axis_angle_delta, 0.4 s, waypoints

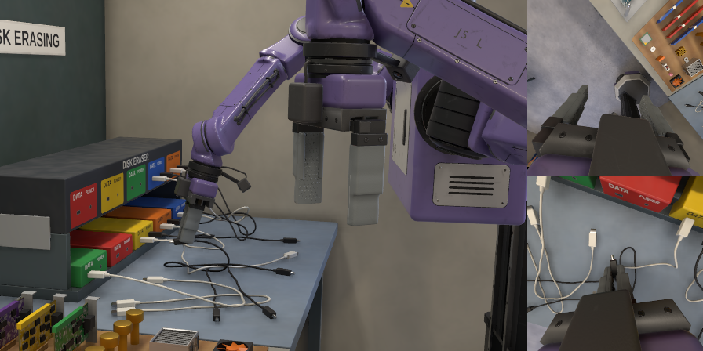R 528 -190 940, 24 10 -96, 38 -93 0, 11. L 257 522 1161, 0 0 -100, 48 -88 0, 94. Base. Camera 281 1201 1292, 7 -99 -16, -100 -7 2

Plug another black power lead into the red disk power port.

right position: 6.7 -2.0 -2.0; rotation: -0.01 0.00 -1.00 28.5; gripper: 0.0
left position: 0.1 0.1 -0.1; rotation: -0.07 -0.08 -0.99 0.8
base: 0.0 0.0 0.0
